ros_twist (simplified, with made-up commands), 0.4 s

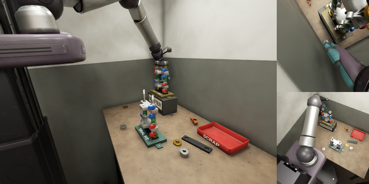R 715 278 192, 80 19 -57, -49 -34 -81, 30, tips 55 104 75, 26 144 97, 4 154 101, -17 142 101, -39 120 88. Base. Camera 165 -512 372, 33 89 -30, 93 -36 -6

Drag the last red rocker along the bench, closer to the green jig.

twist: {linear: {x: 0.022, y: -0.037, z: -0.113}, angular: {x: -0.04, y: -0.06, z: -0.43}}
gripper: {position: 0.030}
thumb: {thumb_x: 0.000, thumb_y: 0.000, thumb_z: 0.000}
index: {index_x: 0.000, index_y: 0.000, index_z: 0.000}
middle: {middle_x: 0.000, middle_y: 0.000, middle_z: 0.000}
ring: {ring_x: 0.000, ring_y: 0.000, ring_z: 0.000}
little: {little_x: 0.000, little_y: 0.000, little_z: 0.000}
cmd_vel: {linear: {x: 0.000, y: 0.000}, angular: {z: 0.000}}
